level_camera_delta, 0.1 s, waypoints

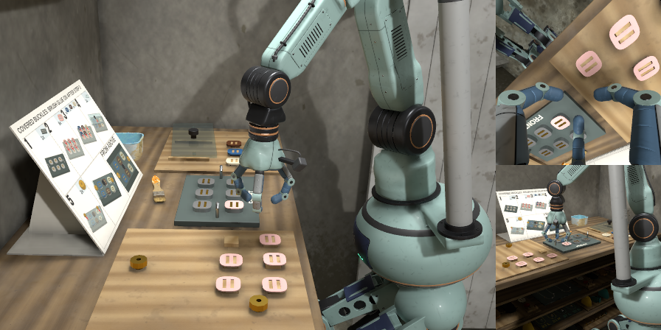R 39 461 974, -1 100 1, -93 0 -37, 49, tips 0 -33 133, 28 17 134, -28 17 134. Base. Camera 539, 1 36 93, 100 -3 0

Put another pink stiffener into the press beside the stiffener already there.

R520521460499509499501t500500500i500500500m500500500 B499499500
